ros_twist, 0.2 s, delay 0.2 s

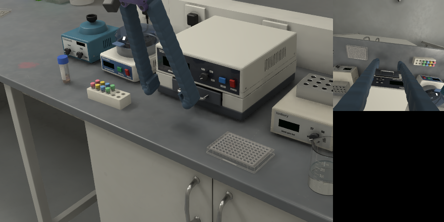R 672 -728 96, 22 -22 -95, 71 70 0, 96. Camera -329 -662 621, 86 -5 -50, -9 -100 -5

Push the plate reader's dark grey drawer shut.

twist: {linear: {x: -0.019, y: 0.021, z: 0.053}, angular: {x: 0.01, y: 0.00, z: 0.00}}
gripper: {position: 0.150}
